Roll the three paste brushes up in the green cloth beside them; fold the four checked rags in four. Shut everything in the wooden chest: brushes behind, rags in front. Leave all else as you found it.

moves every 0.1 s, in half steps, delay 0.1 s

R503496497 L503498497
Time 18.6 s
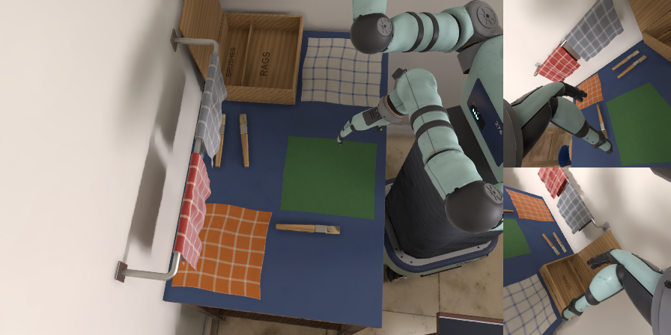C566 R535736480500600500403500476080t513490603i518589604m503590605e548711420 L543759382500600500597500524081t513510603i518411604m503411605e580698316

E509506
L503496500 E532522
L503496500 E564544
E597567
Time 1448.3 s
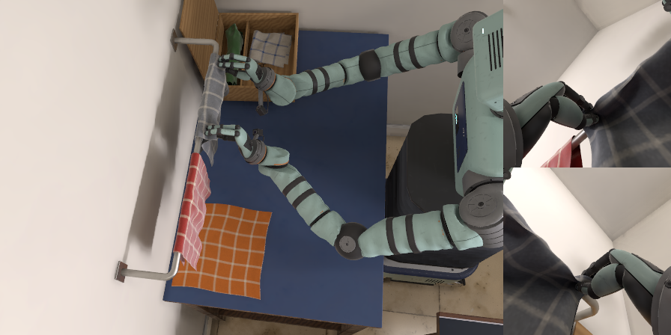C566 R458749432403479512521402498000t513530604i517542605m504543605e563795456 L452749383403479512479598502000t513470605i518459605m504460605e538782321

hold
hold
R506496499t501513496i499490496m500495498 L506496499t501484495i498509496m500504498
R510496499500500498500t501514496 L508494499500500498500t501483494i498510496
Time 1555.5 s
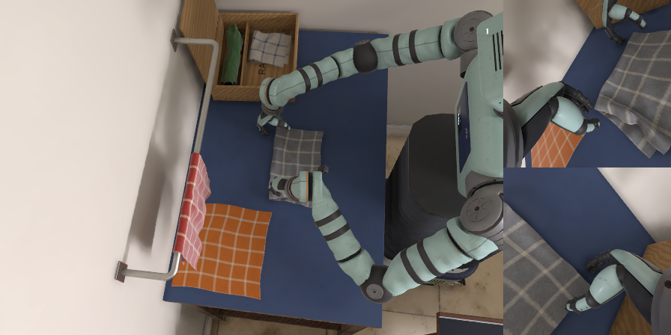C566 R490832424547587490413548511066t513500604i518579605m504579605e556786457 L496820366508600496589491455020t513477604i517445605m504444605e551794297

R488506504499498496500i501518495 L501496490
R490500501500494500500 L506494485
R496494497500488502500i501513496 L510490481
R505484491501480506500i501507497m500508499 L513486474
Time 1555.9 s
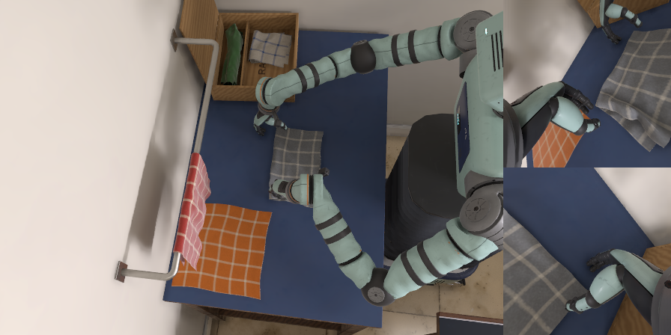C566 R487831425547588492412547508075t513500604i518592603m504584606e555784456 L496819363508600496589491455020t513477604i517445605m504444605e553793294

R512472484502472512500i500495502m500505499 L516484470
R518466482502468514500i499486504m500494500 L518482469
R520468481502468514500i499485504m500490500 L518484469
R518474482500468514500m500490500 L516486470500502502500
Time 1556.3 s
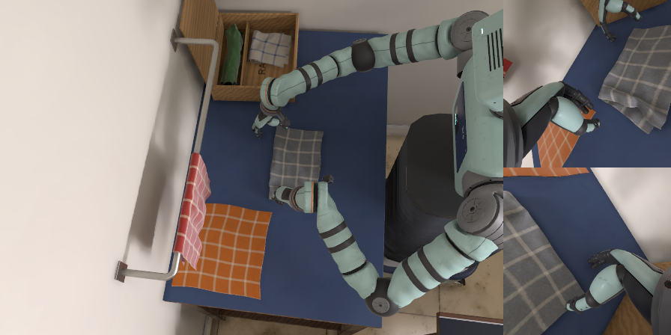C566 R489826421539592503409539489074t513500604i518586604m504587605e557786460 L499817357508600496589492455020t513477604i517445605m504444605e556791287

R516482480497468510500i500495501m500494500 L513488474502506502500
R516490480495468509500i500498500 L511490478503508504500
R515494478493466507500 L510490481503510506500
R517498478493466507500 L510490481505512505500
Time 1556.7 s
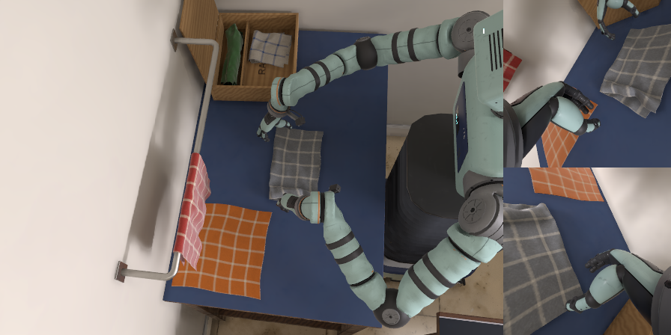C566 R492823417529595510411530465066t513500604i518579605m504579605e560789462 L502814351505600497587495450020t513477604i517445605m504444605e560791281

R517498478493466507500 L508488481505510505500
R517498478493466507500 L510490483505510505500
R517500478491466507500 L510492483505512505500e522506485
R517500478491466507500 L508492483505512505500
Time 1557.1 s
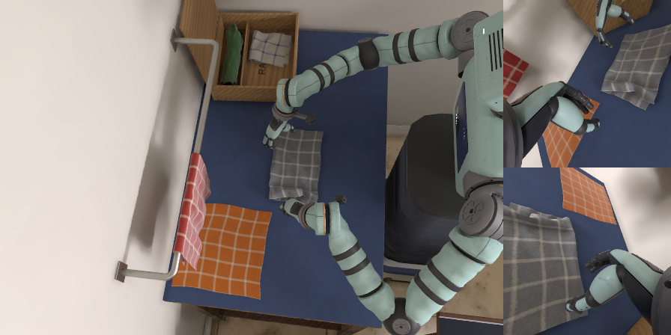C566 R495823411520597511424522439066t513500604i518579605m504579605e562791463 L504812346500600502581501442020t513477604i517445605m504444605e565791276

R517498478493466507500 L508490483505512505500
R517498478493466507500 L510490483505512505500
R517498478493466507500 L510492481503510506500
R517498478493466507500e504512487 L510492483505510505500
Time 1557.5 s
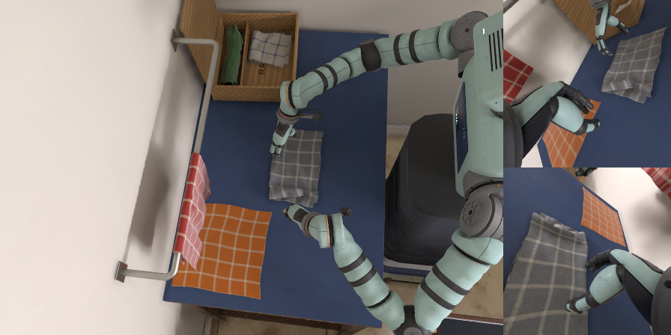C566 R498823406512599510440516422066t513500604i518579605m504579605e563793463 L505811343496600505576506436020t513477604i517445605m504444605e570790272

R517498478493466507500 L508490483505512505500
R515500478493468507500 L508490483503512506500
R516502480493468507500 L508490483503510506500
R514508482493468505500 L507492489504508503500
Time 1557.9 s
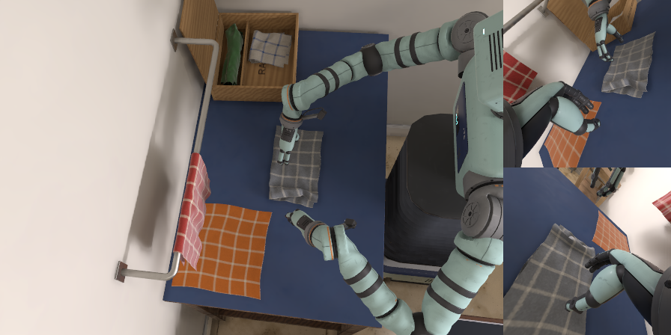C566 R501824401504600507461508408066t513500604i518579605m504579605e564795460 L506810339492599508570511430020t513477604i517445605m504444605e575789268

R512512484492470503500 L505494493503506504500
R511518489492476503500
R509520493492480503500
R505516495494484501500 L502496502
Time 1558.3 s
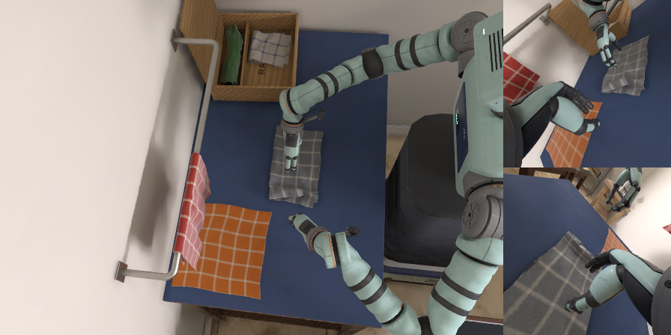C566 R503828397500600502481502402066t513500604i518579605m504579605e565797458 L507809337490599510567514427020t513477604i517445605m504444605e576789267

R506510497496490501500
R504504499
hold
R502496502500500500500
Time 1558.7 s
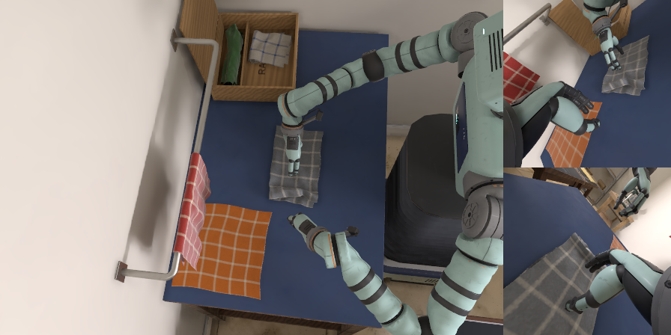C566 R503830397500600500488500401066t513500604i518579605m504579605e565798457 L507809337490599510567514428020t513477604i517445605m504444605e576789267

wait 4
R503498504 L503496504
hold
hold
R502496502
hold
R502498502
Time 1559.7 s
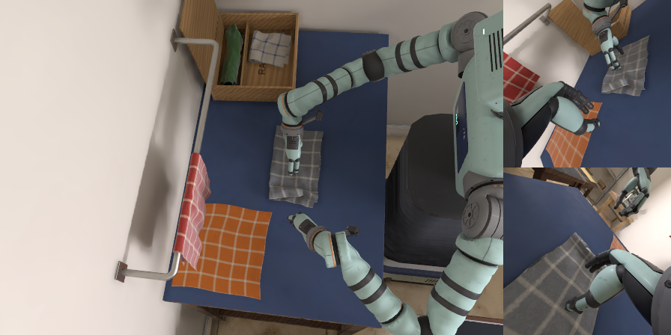C566 R503830397500600500488500401066t513500604i518579605m504579605e565798458 L507809337490599510567514428020t513477604i517445605m504444605e576789267

R502502502
R502508500
R502514498
R502514498
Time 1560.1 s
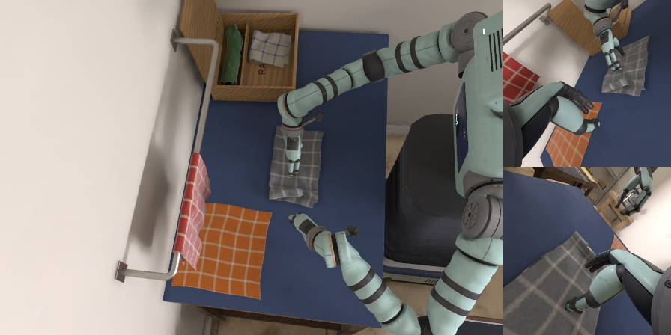C566 R503833397500600500487500401066t513500604i518579605m504579605e566798457 L507809337490599510567514428020t513477604i517445605m504444605e576789267

R502512500
R502510502
R502508502
R502506500
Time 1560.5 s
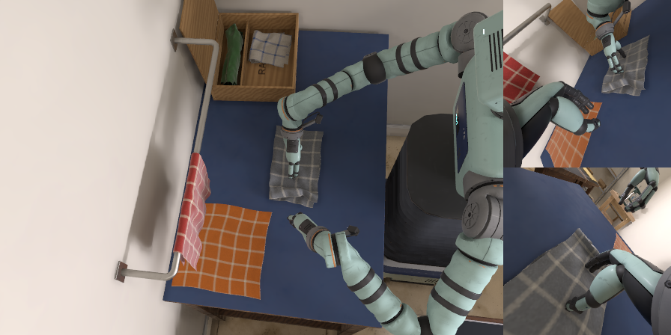C566 R503836397500600500488500401066t513500604i518579605m504579605e566799456 L507809337490599510567514428020t513477604i517445605m504444605e576789267

R502504500
hold
hold
Rt500506500i500494500m500495500
hold
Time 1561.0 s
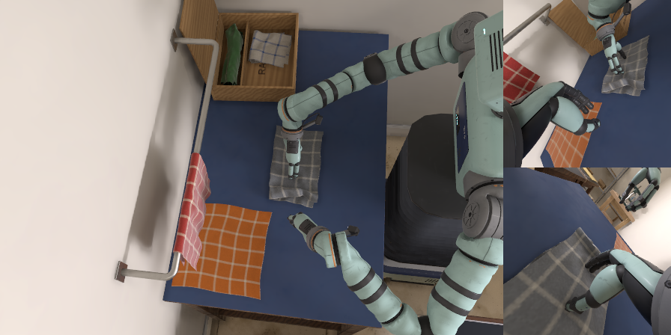C566 R503836396500600500488500401064t513500604i518577605m504578605e566799456 L507809337490599510567514428020t513477604i517445605m504444605e576789267

Ri500494500m500495500
Rt500506500i500494500m500495501
Ri500494500m500495500
Rt500506500i500494500m500495500
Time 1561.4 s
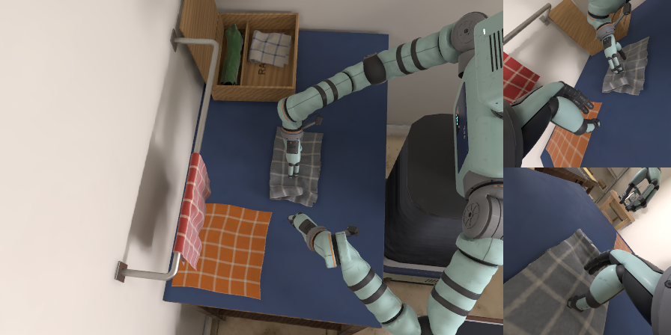C566 R503836396500600500488500401053t513506604i518571605m504572605e566799456 L507809337490599510567514428020t513477604i517445605m504444605e576789267

Rt500505500i500495500m500495500
Rt500505500i500495500m500495500
Rt500505500i500495500
Rt500505500i500495500m500496500
